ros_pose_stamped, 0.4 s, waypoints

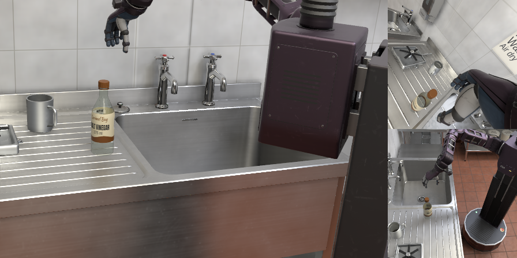R 610 -276 1214, 0 -1 -100, 89 -47 0, 60, tips 13 3 104, 17 75 106, 3 76 105, -11 76 102, -23 77 91. Camera -148 1096 1584, 33 -87 -35, -92 -38 8
pose: {position: {x: 0.6100, y: -0.2760, z: 1.2140}, orientation: {x: 0.856, y: 0.517, z: -0.002, w: 0.002}}
gripper: {position: 0.0602}
thumb: {thumb_x: 0.0127, thumb_y: 0.0026, thumb_z: 0.1045}
index: {index_x: 0.0174, index_y: 0.0754, index_z: 0.1056}
middle: {middle_x: 0.0032, middle_y: 0.0755, middle_z: 0.1055}
ring: {ring_x: -0.0105, ring_y: 0.0762, ring_z: 0.1023}
little: {little_x: -0.0232, little_y: 0.0767, little_z: 0.0911}

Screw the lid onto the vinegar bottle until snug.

finished: true
